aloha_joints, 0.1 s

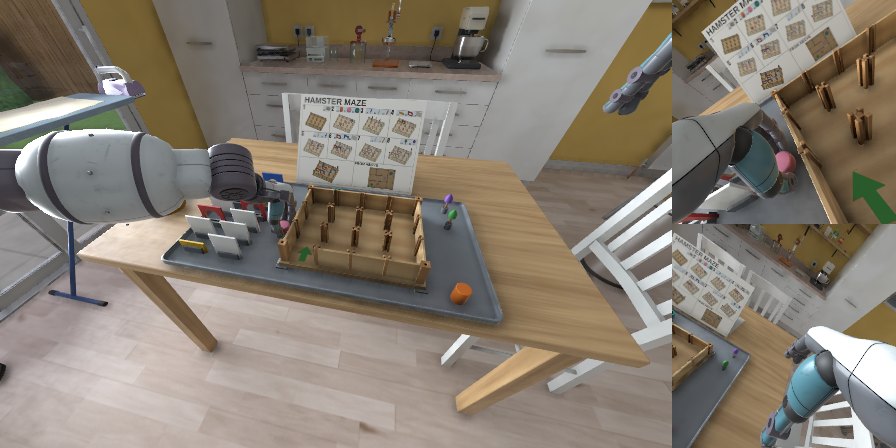R joints 127 67 -56 113 -102 96 -138, 693 -350 367, 0 0 -100, 100 0 0, 119, tips 21 -14 152, 30 130 154, 6 130 155. L joints 128 66 -102 123 51 -64 68, 711 263 32, -1 0 -100, -100 0 1, 45, tips 21 -25 153, 30 -90 155, 6 -91 154. Torso joints 269. Base. Head 12 42. Camera 263 17 474, 73 15 -67, 21 -98 0
[2.241, 1.144, -1.774, 2.139, 0.895, -1.110, 1.189, 0.38, 0.021, -0.025, 0.153, 0.030, -0.090, 0.155, 0.006, -0.091, 0.154, 2.225, 1.164, -0.974, 1.978, -1.787, 1.667, -2.411, 1.00, 0.021, -0.014, 0.152, 0.030, 0.130, 0.154, 0.006, 0.130, 0.155, 0.269, 0.000, 0.000, 0.000, 0.209, 0.734]

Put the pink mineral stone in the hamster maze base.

[2.244, 1.141, -1.796, 2.136, 0.879, -1.097, 1.202, 0.34, 0.021, -0.027, 0.153, 0.030, -0.089, 0.155, 0.006, -0.089, 0.154, 2.220, 1.166, -0.975, 1.979, -1.788, 1.663, -2.411, 1.00, 0.021, -0.014, 0.152, 0.030, 0.130, 0.154, 0.006, 0.130, 0.155, 0.271, 0.000, 0.000, 0.000, 0.209, 0.734]
